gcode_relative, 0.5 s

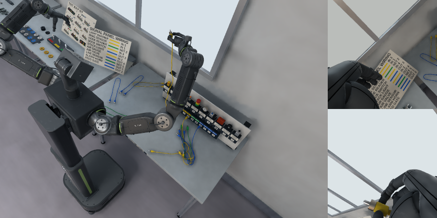R 473 -222 814, -13 99 -5, 98 12 -16, 4, tips 16 26 90, 17 47 93, 6 38 52, -8 36 47, -18 35 42. L 289 444 587, 0 0 -100, -100 0 0, 81, tips 13 10 103, 18 -89 104, 3 -90 105, -11 -90 102, -24 -88 86. Base. Camera -246 -717 1390, 52 32 -79, 65 -75 13

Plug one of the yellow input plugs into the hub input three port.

T1 G91 G1 X0.0 Y0.0 Z0.0 A0.0 B0.0 C0.0 S0.0
